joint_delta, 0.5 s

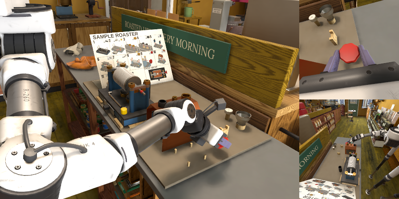R joints 87 78 -105 124 -136 40 37, 754 -101 65, 74 21 -64, 29 -96 1, 51. Torso joints 659. Base. Camera 395 -601 494, 22 86 -46, 97 -24 2

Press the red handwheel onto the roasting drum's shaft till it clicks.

R496633639533730550503490 T501 B500500500
